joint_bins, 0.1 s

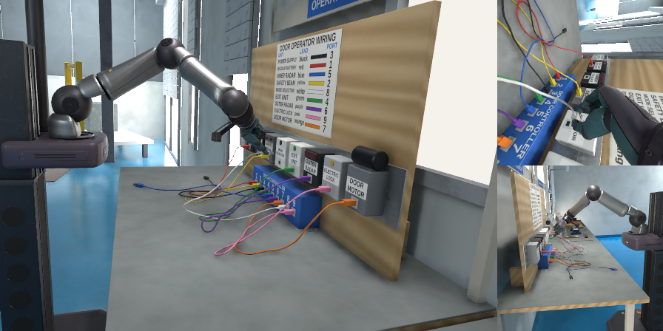R joints -2 60 -57 83 -75 -92 -1, 647 -160 197, 73 0 -69, -1 100 0, 4, tips 16 33 124, 16 59 125, 6 45 63, -10 43 56, -22 42 50. Torso joints 720. Base. Camera 228 -1247 392, 32 93 -21, 95 -31 6

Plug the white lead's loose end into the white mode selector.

128 128 128 128 128 128 128 0 128 128 128 128 128 128 128 128 128 128 128 128 128 128 128 128 128 128 128
